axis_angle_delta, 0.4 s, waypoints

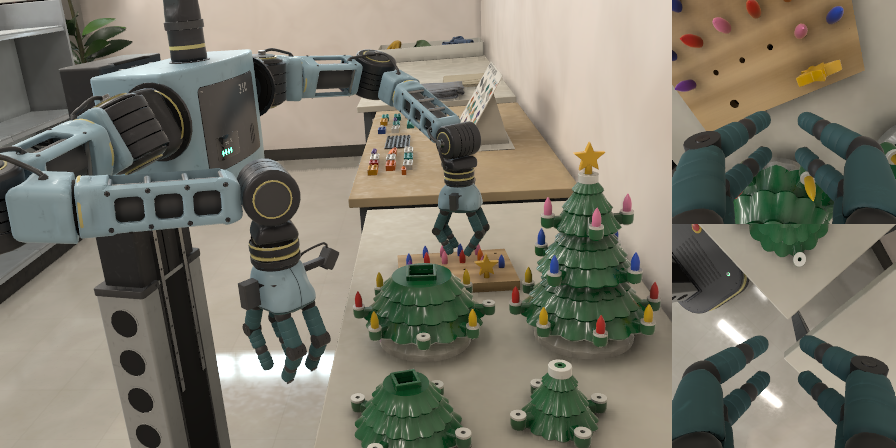R 346 -367 965, 0 0 -100, 87 -50 0, 26, tips 19 -21 131, 19 21 131, -19 21 131, -19 -21 131. L 461 263 872, 0 -1 -100, 99 -13 0, 22, tips 18 19 131, 19 -19 131, -19 -19 131, -19 19 131. Base. Camera 679 -1049 1406, -33 88 -33, 94 32 -9

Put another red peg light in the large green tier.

right position: 0.0 0.0 0.0; rotation: -0.97 0.24 0.04 0.1; gripper: 2.6; thumb: 0.0 0.0 0.0; index: 0.0 0.0 0.0; middle: 0.0 -0.1 0.0; ring: 0.0 0.1 0.0
left position: -2.1 10.2 -4.0; rotation: 0.31 -0.19 0.93 1.2; gripper: 2.3; thumb: 0.0 0.0 0.0; index: 0.0 -0.1 0.0; middle: 0.0 0.1 0.0; ring: 0.0 0.0 0.0
base: 0.0 0.0 0.0
